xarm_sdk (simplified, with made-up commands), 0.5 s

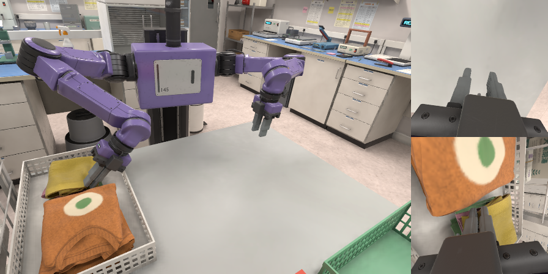R 484 -355 848, 12 -70 -71, 12 -70 71, 7. L 449 217 916, -7 -6 -100, -98 -16 8, 30. Base. Camera 1072 -246 1319, -80 32 -51, 35 94 5
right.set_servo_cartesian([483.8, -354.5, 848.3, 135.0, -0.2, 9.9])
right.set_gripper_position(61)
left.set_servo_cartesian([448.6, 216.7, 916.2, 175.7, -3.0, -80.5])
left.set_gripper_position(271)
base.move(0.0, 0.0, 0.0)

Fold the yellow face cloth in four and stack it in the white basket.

right.set_servo_cartesian([476.4, -338.4, 852.2, 133.2, 0.3, 12.4])
right.set_gripper_position(37)
